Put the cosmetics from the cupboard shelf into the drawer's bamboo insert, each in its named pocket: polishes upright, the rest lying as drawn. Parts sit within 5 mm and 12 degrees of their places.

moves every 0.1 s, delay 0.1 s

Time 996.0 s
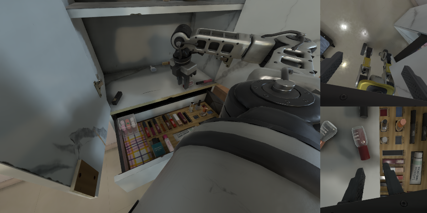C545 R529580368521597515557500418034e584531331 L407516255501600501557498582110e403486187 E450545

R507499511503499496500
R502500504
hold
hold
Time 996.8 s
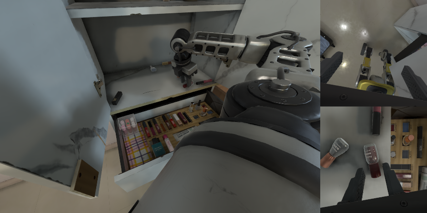C545 R533584374528594519557500418034e583531332 L407516255501600501557498582110e403486187 E450545

hold
R500502499
hold
R500500500500500500480
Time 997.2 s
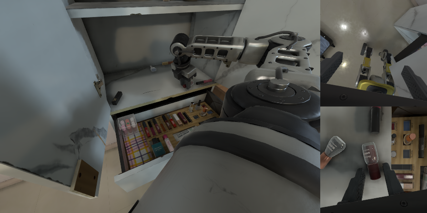C545 R533586374528594519557500418034e582531332 L407516255501600501557498582110e403486187 E450545

hold
hold
hold
hold
R500500500500500500493
R500500500500500500504
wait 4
R500493500
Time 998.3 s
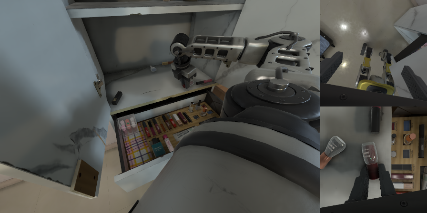C545 R533586374528594519557500418019e582531332 L407516255501600501557498582110e403486187 E450545

R499485500500499500500
R495481499500496501500
R488483498500490502500
R477489496499482503500
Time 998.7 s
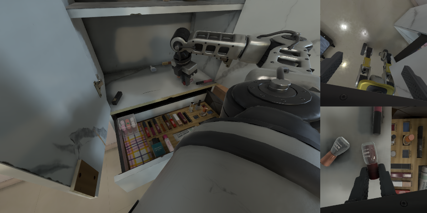C545 R532582374527594520558500419019e583531332 L407516255501600501557498582110e403486187 E450545

R467496494499474503500
R460506493500469501500
R458514493502468499500
R467514494502475497500
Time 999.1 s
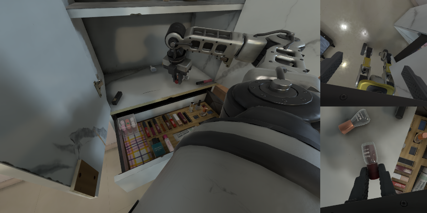C545 R519579372515595527584502445019e579532335 L407516255501600501557498582110e403486187 E450545

R478509496502483497500
R489504498501491499500
hold
R500500500500500500500
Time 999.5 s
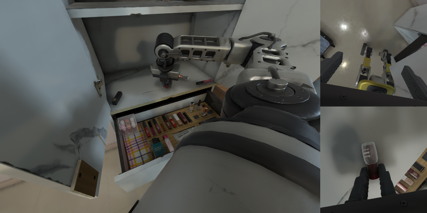C545 R508584370510594533596500471019e574533338 L407516255501600501557498582110e403486187 E450545

hold
hold
R501502500
R501505500
R501506500
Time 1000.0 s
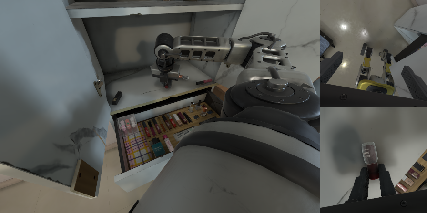C545 R508584370510594533596500471019e574533338 L407516255501600501557498582110e403486187 E450545

R500505501500500500515
hold
hold
hold
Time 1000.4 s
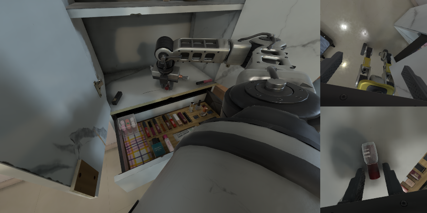C545 R509586370510594533596500471034e574533338 L407516255501600501557498582110e403486187 E450545

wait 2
R500499500505500498500
R500498501511500496500
R501497501520501493500
R501496501527501491500
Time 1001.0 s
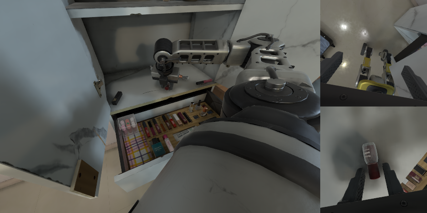C545 R509586370513591540596499471034e573534339 L407516255501600501557498582110e403486187 E450545

R500497501528501491500e483507510
R500498502525500493500
R500499502519500495500
R500500500512500496500
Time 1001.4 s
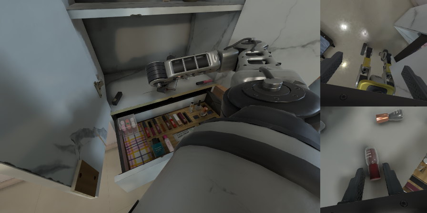C545 R509585371523567571595500469034e567537342 L407516255501600501557498582110e403486187 E450545

R500500500506500498500
R500500500
hold
hold
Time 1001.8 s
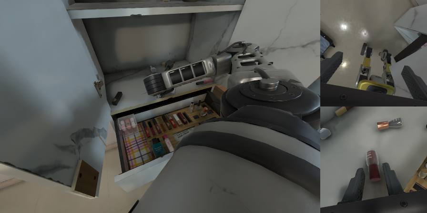C545 R509585371525557578595500469034e564539343 L407516255501600501557498582110e403487187 E450545

R500501500500502500500
R500502500500503500480
R500502500
hold
hold
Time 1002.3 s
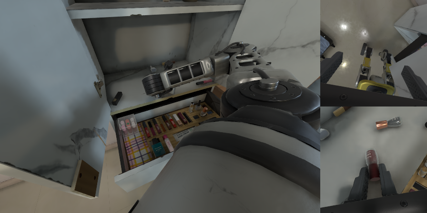C545 R509585371527557577594500467019e563539344 L407516255501600501557498582110e403486187 E450545

hold
R501500500500500500493
R501500500500500500504
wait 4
R500493500
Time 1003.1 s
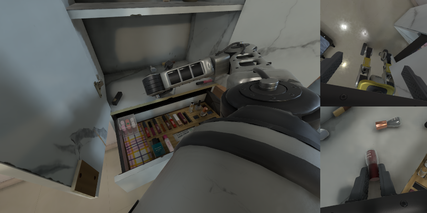C545 R509585371527557577594500467019e563539344 L407516255501600501557498582110e403486187 E450545

R501486500500501501500
R507483500499504507500
R515485499498509515500
R527490497497516525500
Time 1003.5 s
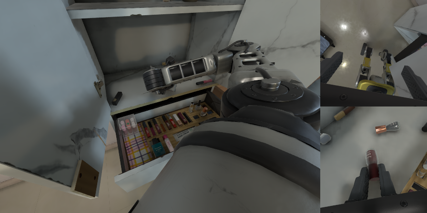C545 R510581371527559576593503465019e566538343 L407516255501600501557498582110e403486187 E450545

R536495496496524532500
R543498493496531533500e549487462
R546500490496535530500e542494459
R546502488499539526500
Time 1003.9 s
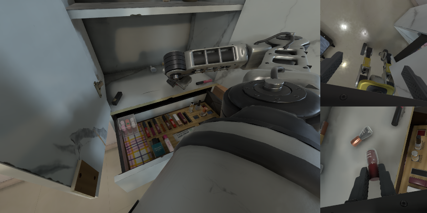C545 R525578369522573564567536436019e584531330 L407516255501600501557498582110e403486187 E450545

R545505489501541523500
R541511493505540524500
R536516499508538526500e524503460
R531522504510536528500e520508461
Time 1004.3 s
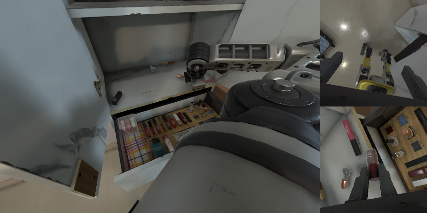C545 R544580365526582551504552415019e598529313 L407516255501600501557498582110e403486187 E450545

R526526507511536529500e516511465
R524528510512536529500e511514469 Le500502501
R522530512511535530500e508521471
R520531512511535530500
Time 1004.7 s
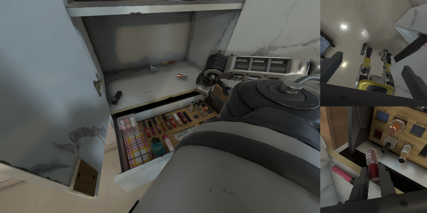C545 R556590368519583552439552440019e604533298 L407515255501600501557498582110e403486187 E450545

R519532512510535529500
R517531512508533528500
R515528511507530526500e500514490
R511520507506522519500e500502497
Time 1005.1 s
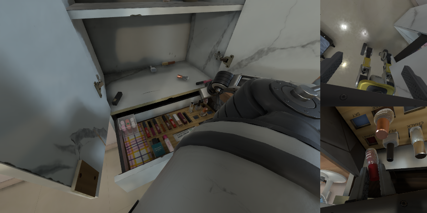C545 R564605373511582557403521488019e606545289 L407516255501600501557498582110e403487187 E450545

R507513504504514512500e500503497
R503506502502507506500
hold
hold
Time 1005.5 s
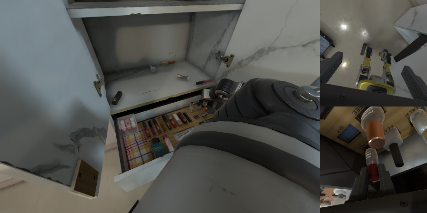C545 R568611375508580560401501512019e606547287 L407516255501600501557498582110e403486187 E450545

R500499500500500500500
hold
R500501500
R500504500
R500505500
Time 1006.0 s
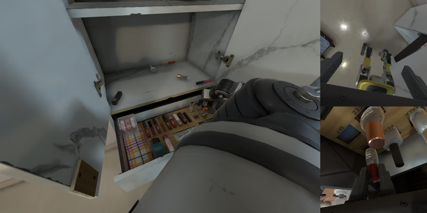C545 R568611375508580560401500512019e606547287 L407516255501600501557498582110e403486187 E450545

R500505500
R500505500
R500504500
R500502500
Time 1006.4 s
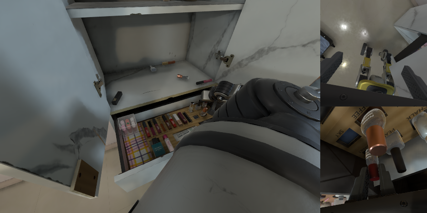C545 R568614375508580559401500512019e605548288 L407516255501600501557498582110e403486187 E450545

R500501500500500501514
R500500500500500501512
hold
R500500500
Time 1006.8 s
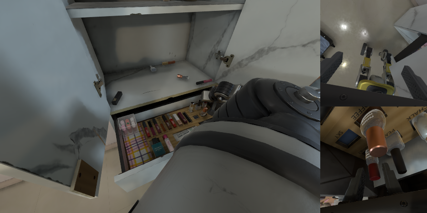C545 R568614375507580560401500512031e605548288 L407516255501600501557498582110e403486187 E450545

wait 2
R500489496e502489499
R499477492500501499500e505479496
R496472488500504498500e504482496
R495472487501508497500e501493498
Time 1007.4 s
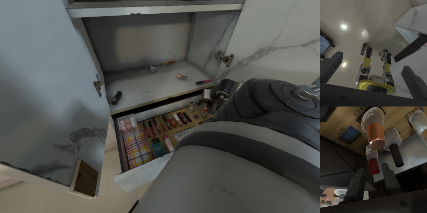C545 R567609374508580560401500513031e606543287 L407516255501600501557498582110e403486187 E450545

R497471488499516500500e499501503
R500469492497523503500e498504511
R501466500495530507500e494506526
R500465508495536508500e489505542
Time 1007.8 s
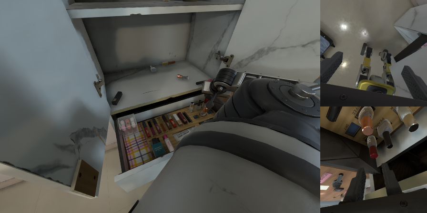C545 R566598369518580557405501530031e606543288 L407516255501600501557498582110e403486187 E450545

R496468518494538507500e482500557
R492474525494537504500e475491564
R489484528496533501500e470487560
R488492527498527499500e470487549
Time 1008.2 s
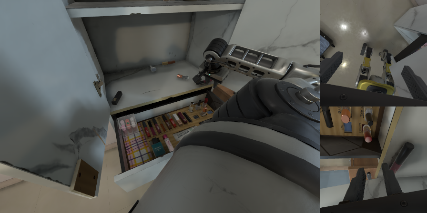C545 R565583375536587533437497578031e599542309 L407515255501600501557498582110e403486187 E450545

R490498521499519498500
R494501513500512498500
R497502506500506498500
hold
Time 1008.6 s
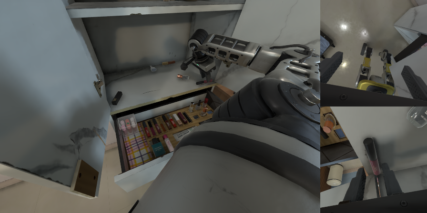C545 R561581384546587518464500593031e589537325 L407516255501600501557498582110e403487187 E450545

hold
hold
hold
R501502500
R501505500500500501500
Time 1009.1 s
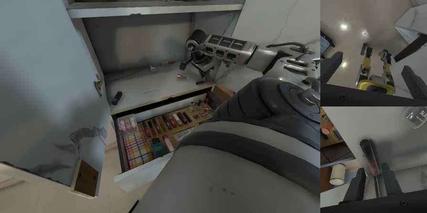C545 R561582384547586517465500594031e588537326 L407516255501600501557498582110e403487187 E450545

R501509500
R501511500
R500508500
hold
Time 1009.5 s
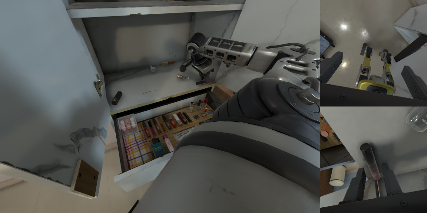C545 R561585384547587517465500594031e588537326 L407516255501600501557498582110e403487187 E450545

hold
R500499500500500500480
hold
hold
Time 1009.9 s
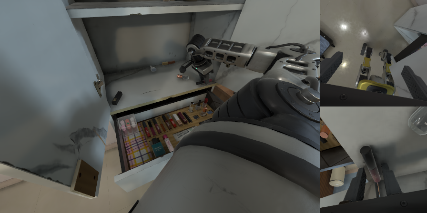C545 R561586384547587517465500594016e588537326 L407516255501600501557498582110e403487187 E450545

R500500500
hold
R500500500500500500496
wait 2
R500493500
R499486500500499500500
R494483501501496501500
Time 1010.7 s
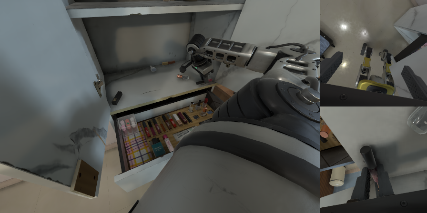C545 R561584384547587517465500594015e588537326 L407516255501600501557498582110e403487187 E450545

R487484501501492502500
R471488501500485502500
R456493499498479500500
R446496497496475498500
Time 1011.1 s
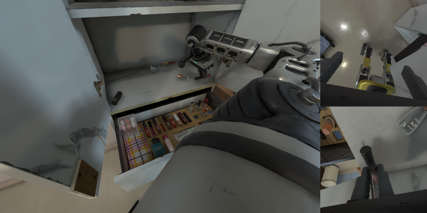C545 R554578385542588524453498589015e587536327 L407516255501600501557498582110e403487187 E450545

R441497497495474497500
R439502499498472499500
R440508501501471502500
R445511501503473503500
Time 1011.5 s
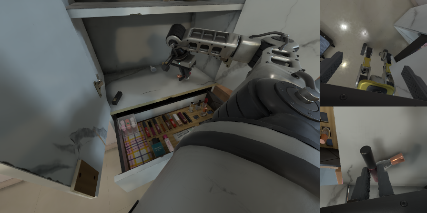C545 R530577384534588534423504564015e578532336 L407516255501600501557498582110e403486187 E450545

R451512501503477502500
R463511501502482501500
R477507501502488501500
R490504500
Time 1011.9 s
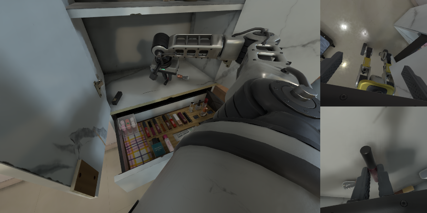C545 R509582384518587546406501534015e569531341 L407516255501600501557498582110e403486187 E450545

R497501500
R500500501500500500500
hold
hold
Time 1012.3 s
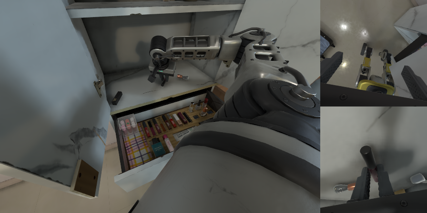C545 R506583384515587548404500530015e568531342 L407516255501600501557498582110e403486187 E450545

hold
hold
R500503500
R500505500
R500506500
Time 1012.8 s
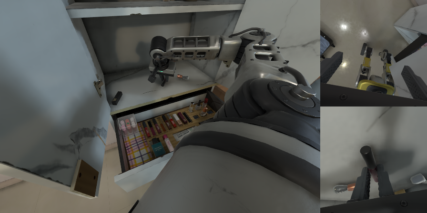C545 R506583385515587548405500530015e569531342 L407516255501600501557498582110e403487187 E450545

R500505500500499500515
hold
R500501499500500500500
hold
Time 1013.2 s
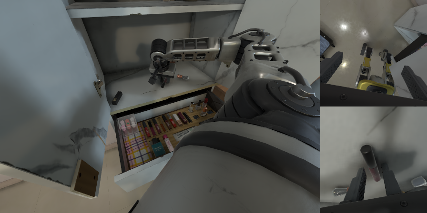C545 R506585385514587548404500529030e569531341 L407516255501600501557498582110e403487187 E450545

R500500500
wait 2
R500499500494500502500
R500499500487500504500
R500500501478500506500e498495500
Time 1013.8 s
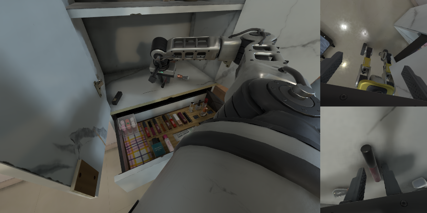C545 R506585384514588545404500529030e569531341 L407516255501600501557498582110e403487187 E450545

R500500501470500509500
R500500501468500510500
R500501500471500509500
R499501500478500507500
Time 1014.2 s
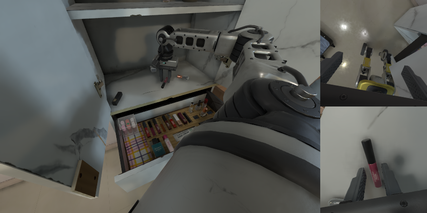C545 R507586385501600502404500529030e566530343 L407516255501600501557498582110e403487187 E450545

R499501500486500505500
R500501499493500503500
hold
hold
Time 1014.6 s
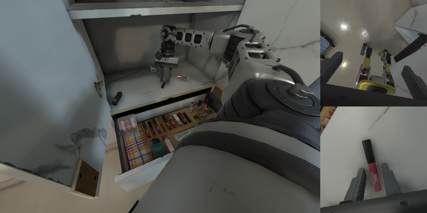C545 R506586385494598483404499529030e562530345 L407516255501600501557498582110e403487187 E450545

hold
R500501501
R500502501500500499484
hold
R501501500
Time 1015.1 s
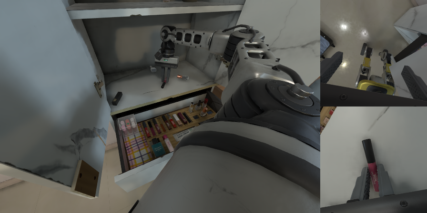C545 R506587385495598483404500529015e562530345 L407516255501600501557498582110e403487187 E450545

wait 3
R500494500
R500486499501499500500
R498483495502492500500
R497486489503484500500
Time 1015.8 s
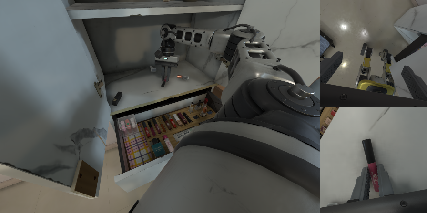C545 R506585385495598483404500529015e562530344 L407516255501600501557498582110e403487187 E450545

R495491482505472501500
R495496477507463501500
R494500473507458501500
R493502471505456500500
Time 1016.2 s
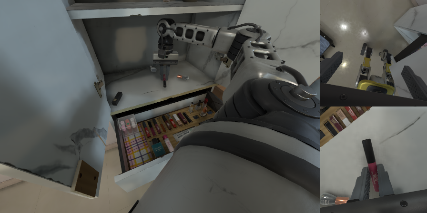C545 R505580378500600490400499491015e565529343 L407516255501600501557498582110e403487187 E450545

R493502471504455500500
R494502471503455501500
R495502470501455501500
R495503470501456501500
